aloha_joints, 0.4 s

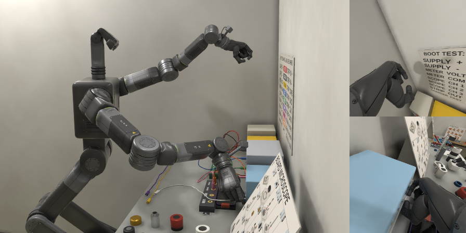R joints 55 46 -62 79 22 -93 141, 566 -448 786, 42 -10 -90, -23 -97 0, 5, tips 18 33 106, 20 61 108, 6 45 63, -10 43 55, -22 42 50. L joints 108 -2 -52 40 27 -83 64, 724 57 1258, 42 -15 -90, -82 -49 -30, 9, tips 17 -30 107, 18 -64 108, 7 -44 74, -10 -40 66, -21 -39 59. Torso joints 263. Base. Camera 281 -1491 1339, 5 98 -21, 100 -6 -5
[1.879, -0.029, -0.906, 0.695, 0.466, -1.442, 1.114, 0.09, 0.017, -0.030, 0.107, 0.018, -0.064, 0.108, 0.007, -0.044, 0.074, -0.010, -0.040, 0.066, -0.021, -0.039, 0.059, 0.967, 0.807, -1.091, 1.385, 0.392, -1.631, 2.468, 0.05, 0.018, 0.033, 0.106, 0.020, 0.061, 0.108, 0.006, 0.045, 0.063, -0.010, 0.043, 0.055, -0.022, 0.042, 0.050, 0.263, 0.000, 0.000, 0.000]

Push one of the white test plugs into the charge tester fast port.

[1.880, -0.033, -0.907, 0.688, 0.465, -1.439, 1.113, 0.09, 0.017, -0.030, 0.107, 0.018, -0.063, 0.107, 0.007, -0.044, 0.073, -0.010, -0.040, 0.066, -0.021, -0.039, 0.059, 0.964, 0.807, -1.087, 1.366, 0.389, -1.605, 2.458, 0.00, 0.020, 0.048, 0.098, 0.022, 0.044, 0.097, 0.006, 0.045, 0.063, -0.010, 0.044, 0.055, -0.022, 0.042, 0.050, 0.264, 0.000, 0.000, 0.001]
